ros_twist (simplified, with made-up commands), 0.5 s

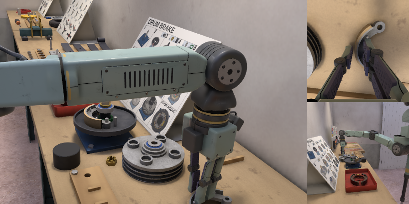R 821 -199 34, 0 0 -100, 52 -85 0, 20. Base. Camera 672 -670 410, 9 92 -39, 100 -7 7

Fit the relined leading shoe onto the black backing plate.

twist: {linear: {x: 0.000, y: 0.000, z: 0.000}, angular: {x: 0.00, y: 0.00, z: 0.00}}
gripper: {position: 0.000}
cmd_vel: {linear: {x: 0.000, y: 0.000}, angular: {z: 0.000}}
